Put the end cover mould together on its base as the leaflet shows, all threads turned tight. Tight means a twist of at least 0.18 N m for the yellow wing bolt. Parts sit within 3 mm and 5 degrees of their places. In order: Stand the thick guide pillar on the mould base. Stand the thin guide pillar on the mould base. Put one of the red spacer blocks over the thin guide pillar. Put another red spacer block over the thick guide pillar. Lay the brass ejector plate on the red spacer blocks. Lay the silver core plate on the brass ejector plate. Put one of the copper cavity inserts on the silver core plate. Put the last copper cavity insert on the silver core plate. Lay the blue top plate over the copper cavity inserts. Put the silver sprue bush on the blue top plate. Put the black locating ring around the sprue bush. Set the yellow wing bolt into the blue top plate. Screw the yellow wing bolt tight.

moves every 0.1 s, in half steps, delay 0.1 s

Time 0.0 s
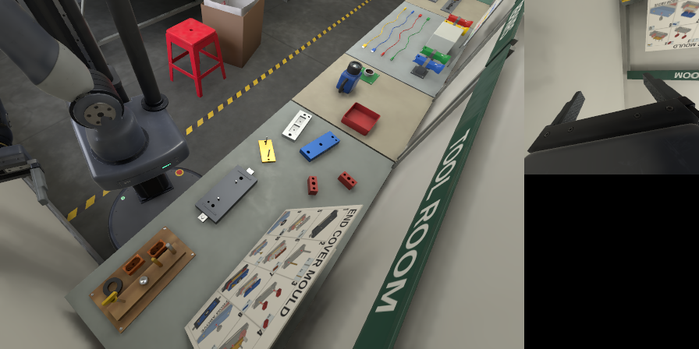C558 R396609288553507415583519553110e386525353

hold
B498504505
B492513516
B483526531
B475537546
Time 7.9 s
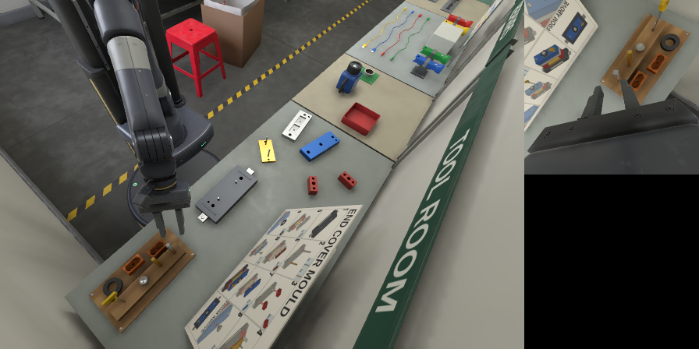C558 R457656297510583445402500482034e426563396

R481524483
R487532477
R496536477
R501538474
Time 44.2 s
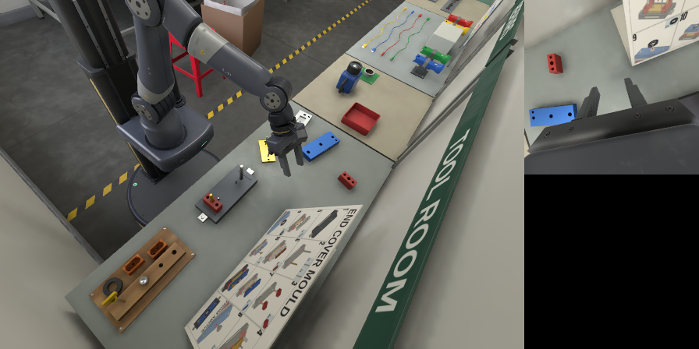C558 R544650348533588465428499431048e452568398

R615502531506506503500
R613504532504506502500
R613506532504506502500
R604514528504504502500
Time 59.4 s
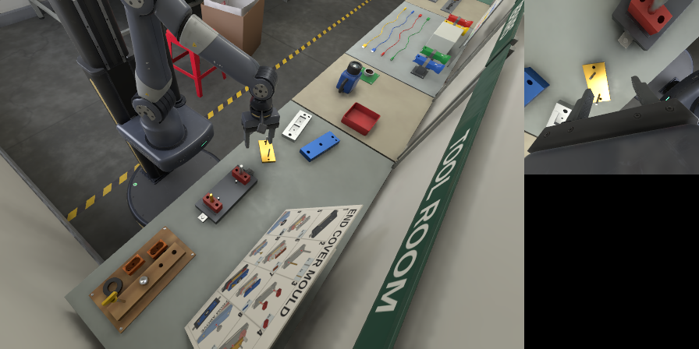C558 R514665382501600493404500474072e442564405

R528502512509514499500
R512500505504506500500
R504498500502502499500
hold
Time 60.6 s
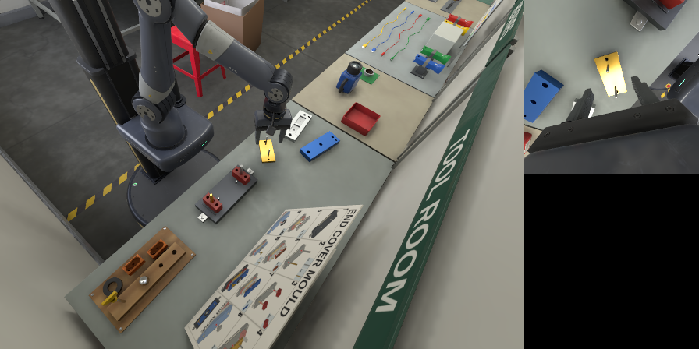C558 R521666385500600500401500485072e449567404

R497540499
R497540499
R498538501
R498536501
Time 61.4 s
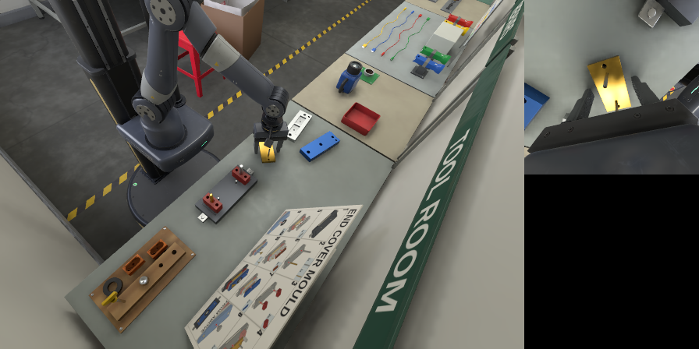C558 R521680385500600500401500485072e456569402

hold
R500498500500500500460
R500498500500500500460
R497500499500500500460
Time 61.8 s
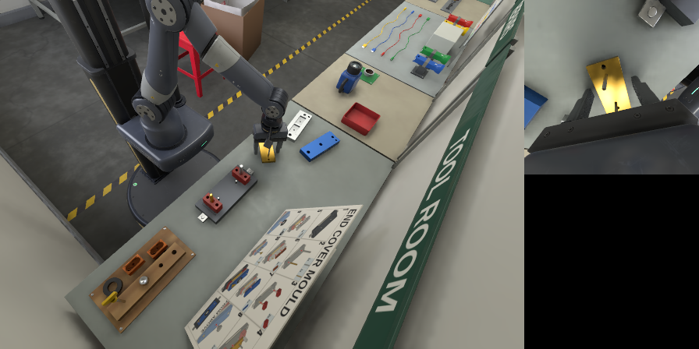C558 R521680385500600500401500485068e457570402

R497500499500500500460
R497498499500500500460
R499498498500500500490
R499498498500500500490
R500498500500500500490
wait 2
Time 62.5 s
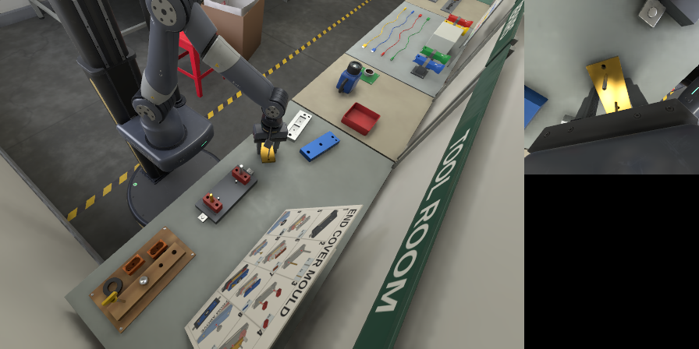C558 R521681385500600500401500485050e457570402

R497498499
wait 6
R497478499
R497456499
R498428497
R494408494500502500500
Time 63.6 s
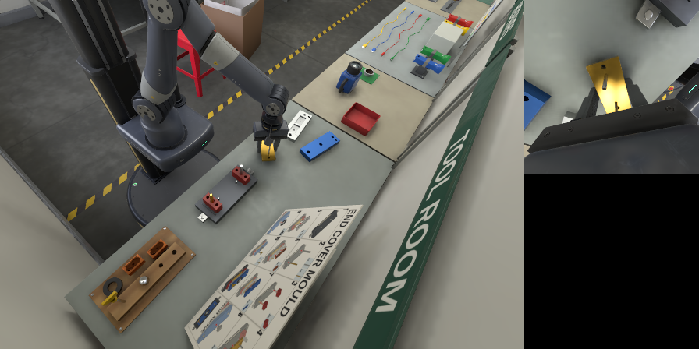C558 R520676385500600500401500485050e454568402

R485396481500510500500
R472400463500520500500
R457422437500532500500
R444444419500542500500
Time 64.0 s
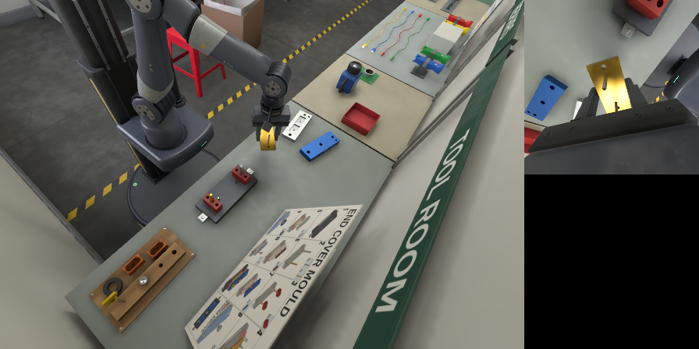C558 R517656380500600500400500493050e443565404

R436468410500546500500
R432484406500548500500
R432498406498548501500
R432504406498550501500
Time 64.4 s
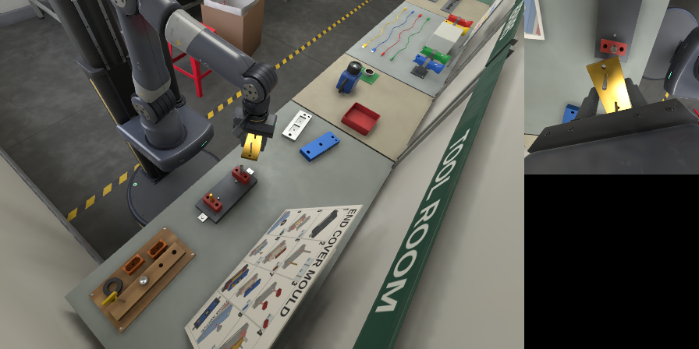C558 R504648362500600501403500526050e435563402

R436512412500546500500
R446520427500538500500
R462530446498528501500
R477538467498516501500
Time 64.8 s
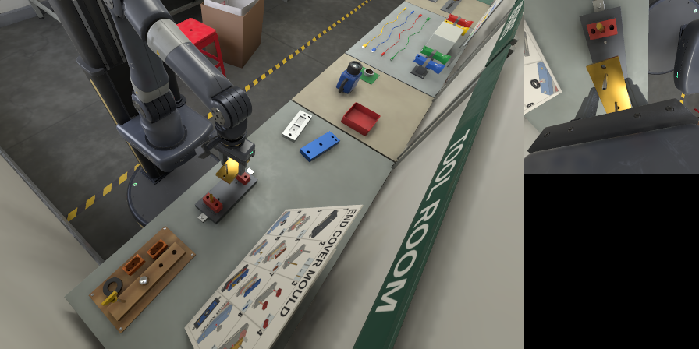C558 R491651343501600501417500556050e434564398

R489546485498508501500
R495550496
R498538501500500500500
R498524501
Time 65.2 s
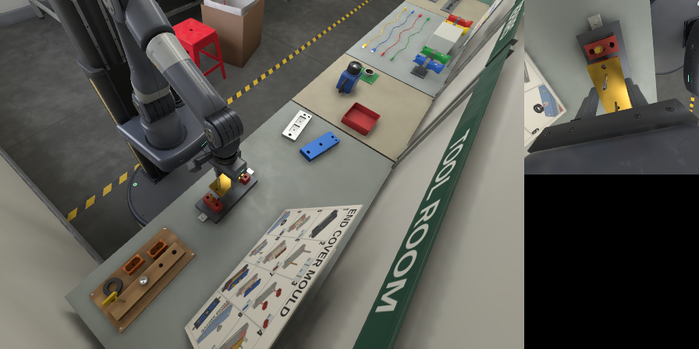C558 R488661339500600500422500563050e436565394

R498510501
R500502500
hold
hold
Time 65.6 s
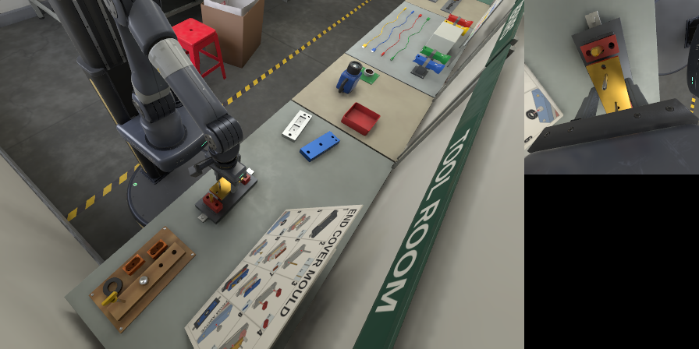C558 R488665339500600500422500563050e438565393

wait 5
R498498501
R498502501
R498506501
R500508500
R500508500
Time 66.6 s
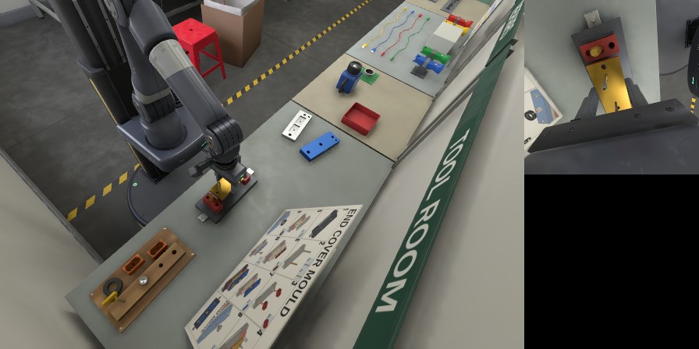C558 R488666339500600500422500563050e438565393

R498506501
R498506501
R498506501
R500506500
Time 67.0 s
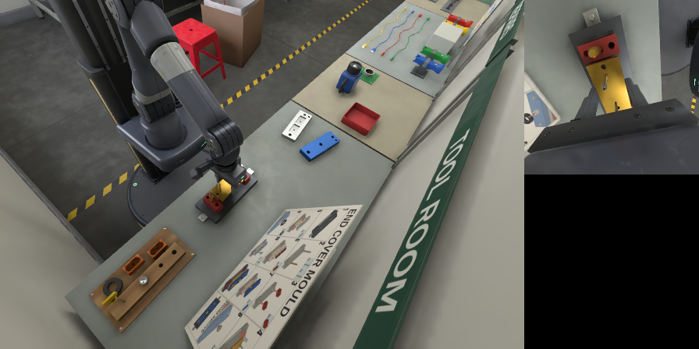C558 R488668339500600500422500563050e439566392

R500508500
R498508501
R498506501
R497506499
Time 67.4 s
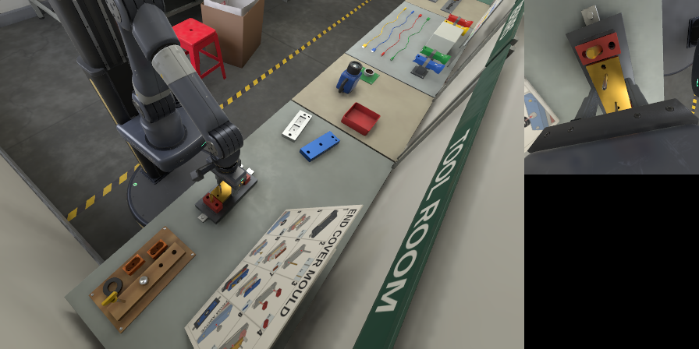C558 R488671339500600500422500563050e440566391

R497508499
R498508501
R500506500
R500508500
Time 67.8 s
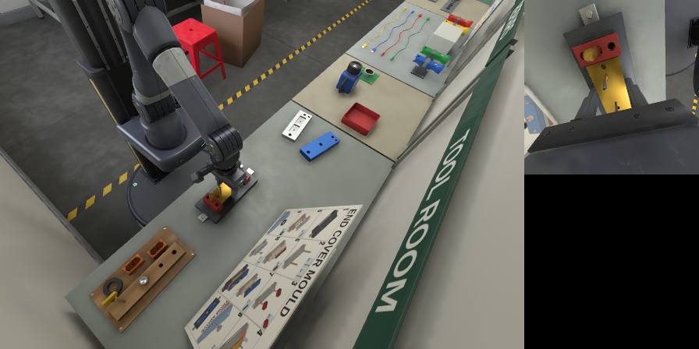C558 R488673339500600500422500563050e441566390

R500506500
R498506501
R498508501
R498506501
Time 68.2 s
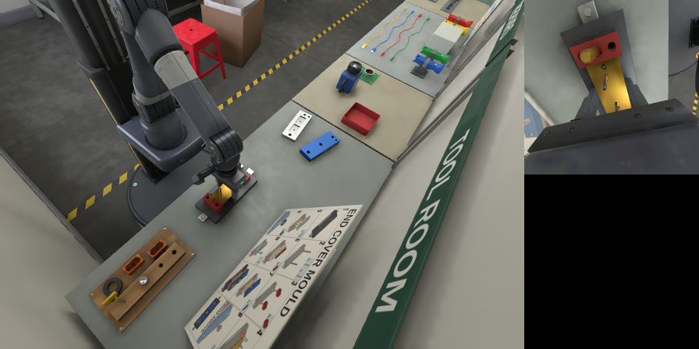C558 R488675339500600500422500563050e441567389

hold
hold
R500496500
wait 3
R498500501500500500510
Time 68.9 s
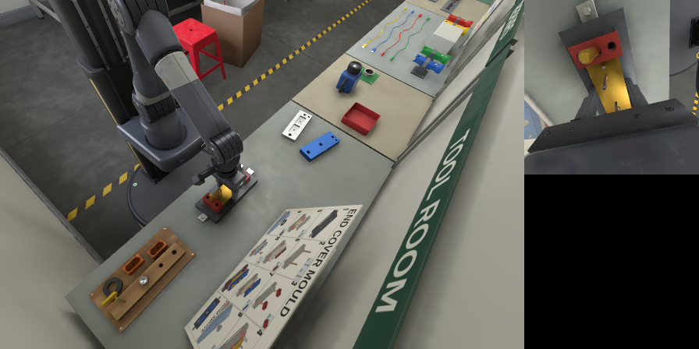C558 R488676339500600500422500563050e442567389

hold
hold
hold
hold
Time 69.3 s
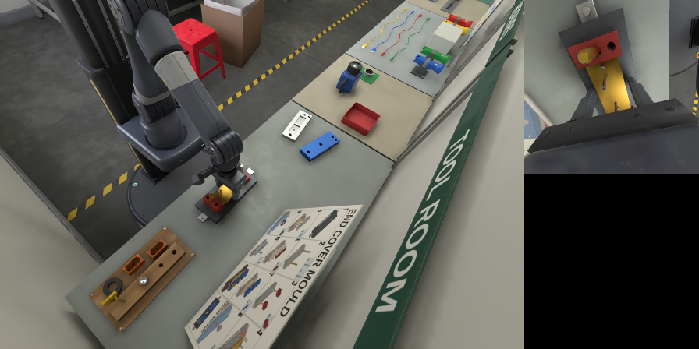C558 R488676339500600500422500563059e442567389

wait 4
R500502500
hold
hold
R498486501
R502468503500500500506
R511450515500498500500
R525442532500498500510
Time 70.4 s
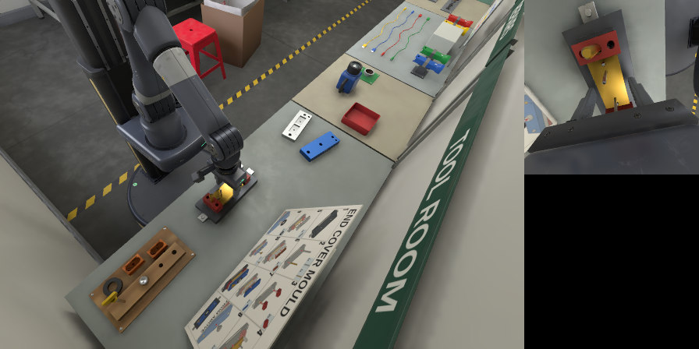C558 R489671340500600500422500563065e440566390

R546452559500498500500
R563464581500496500505
R572480592
R574490591502496499505
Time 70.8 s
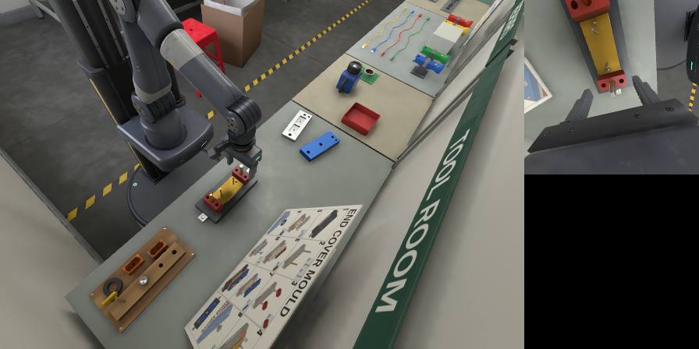C558 R500662354500600500421500561075e439565397

R576496595502494499500
R575500593
R575500593502496499500
R575500593502496499500
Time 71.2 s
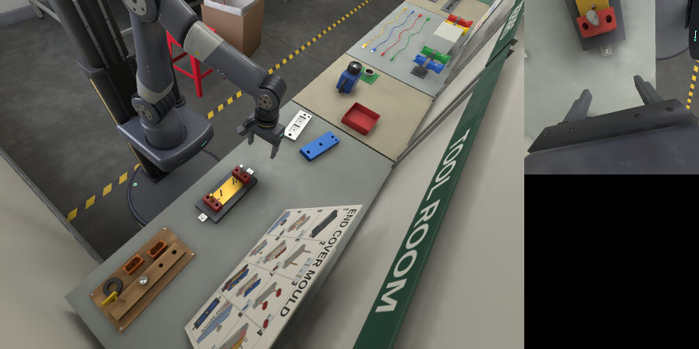C558 R518661377500600500418500558080e447566402

R575500593502496499500
R572500592502496499500
R573502594502496499500
R571504591502496499500
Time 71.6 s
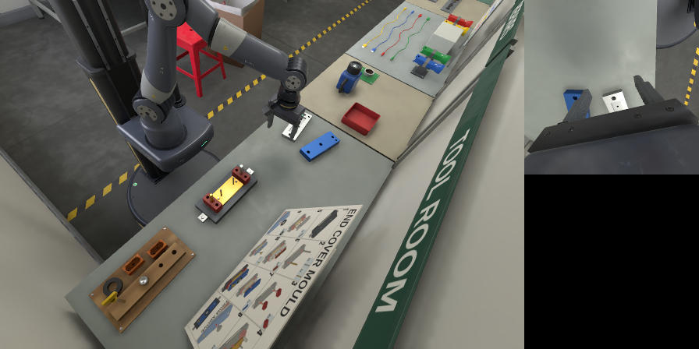C558 R533661395499600500417500556080e455568405

R568506586502496499500
R561510578500496500500
R549516562
R537520548501498497500
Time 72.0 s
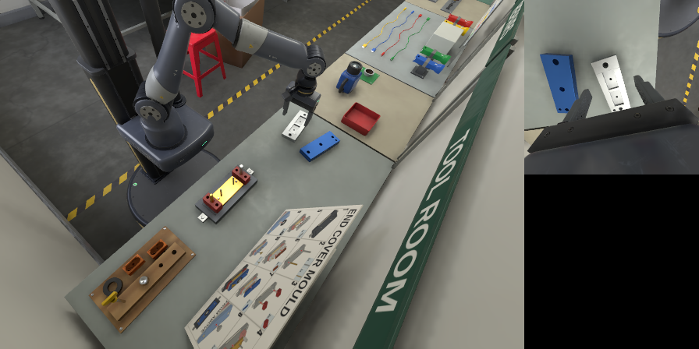C558 R547663413499600500415499553080e467574411

R520520527
R510518513502498499500
R503512505
R500504500
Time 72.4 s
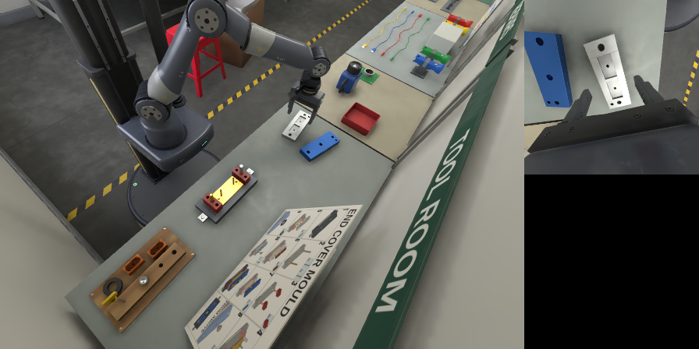C558 R552667418499600500415499552080e473578414

hold
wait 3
R498498501
hold
hold
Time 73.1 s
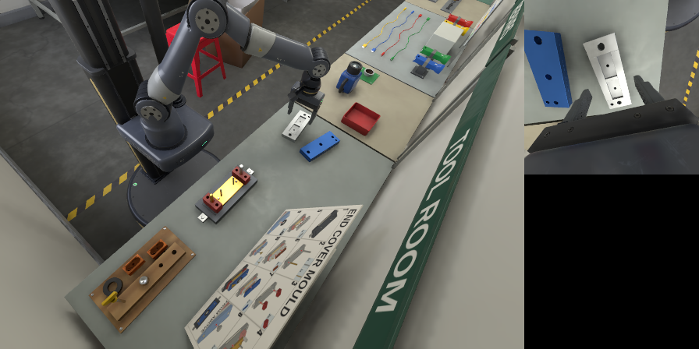C558 R552668418500600501415499552080e473578414

hold
hold
hold
R496498498
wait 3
R497516499
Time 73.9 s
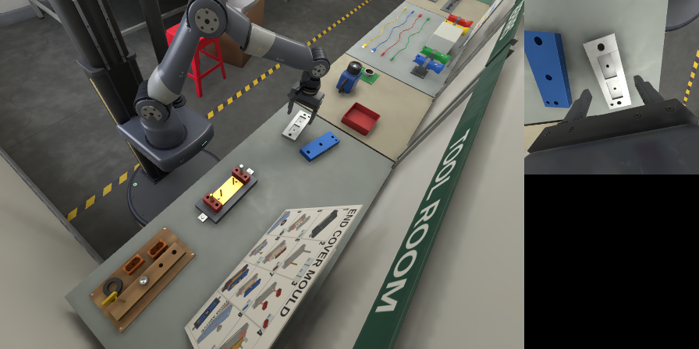C558 R552668418500600501415499552080e473578414

R497536499
R497544499
R497540499
R497534499
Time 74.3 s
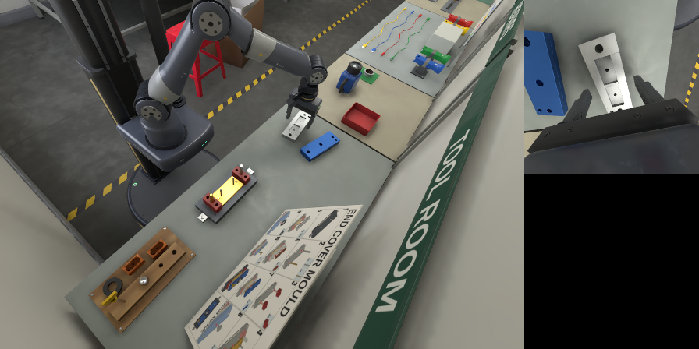C558 R552675418500600501415499552080e475580414

R499524498
R499512498
R497504499
hold
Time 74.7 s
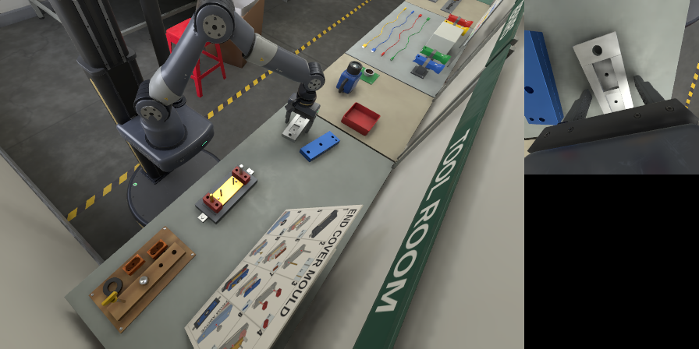C558 R552680418500600501415499552080e477581414

R497498499500500500460
R499498498500500500460
R499498498500500500460
R498498501500500500460
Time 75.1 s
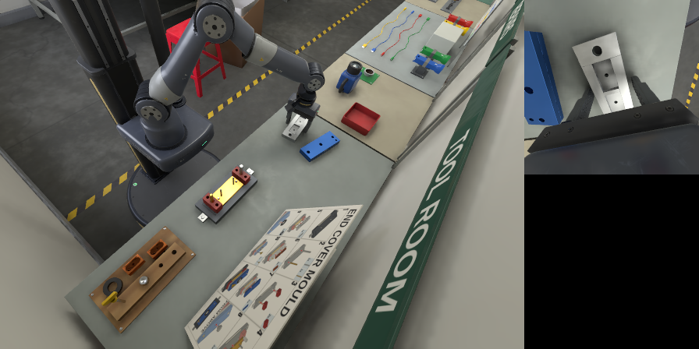C558 R551680418500600501415499552067e477581414

R498498501500500500460
R498498501500500500490
R497498499500500500490
R497498499500500500490
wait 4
R499476498
R497452495500498500500
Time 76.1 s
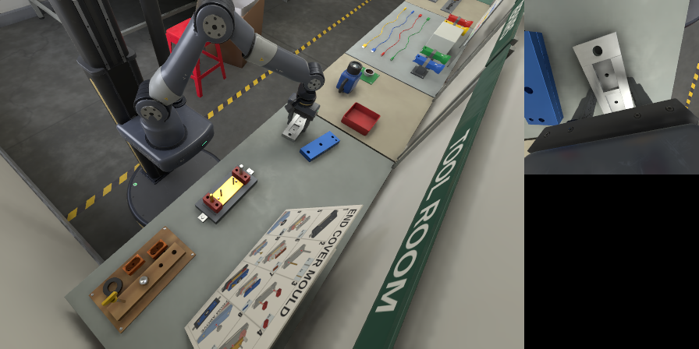C558 R551680418499600500415499552058e477581414

R488424486499486498500
R479408475499472498500
R464416458502456499500
R455444445501442502500
